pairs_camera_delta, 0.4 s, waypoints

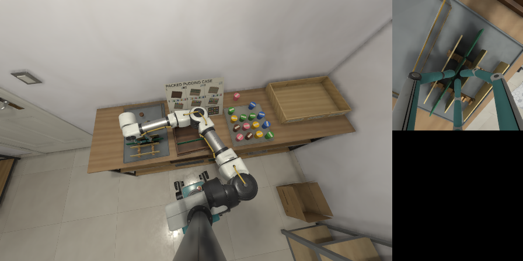R -355 67 971, 0 40 92, 18 90 -39, 13, tips 0 -14 198, 11 6 198, -11 6 198. Base. Camera 981, 0 -40 -92

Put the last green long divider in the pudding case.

position x=+1 y=+9 z=+19 rotation rx=+0.0 ry=-0.1 rz=+0.1 grip=+3 thumb thumb_x=+0 thumb_y=+0 thumb_z=+1 index index_x=+1 index_y=+1 index_z=+1 middle middle_x=-2 middle_y=+1 middle_z=+1 | base forward=+0 left=+0 turn_left=+0.0
